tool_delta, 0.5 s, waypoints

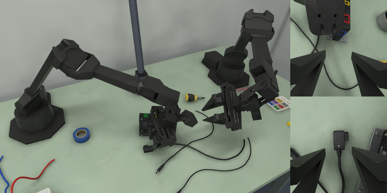R 35 597 472, -24 97 1, -23 -7 97, 37. L 207 502 510, -58 75 31, 7 -33 94, 36. Camera 646, 0 64 77, 100 -1 0

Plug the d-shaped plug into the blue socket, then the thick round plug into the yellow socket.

R496503532499497502500 L500500500500500500500
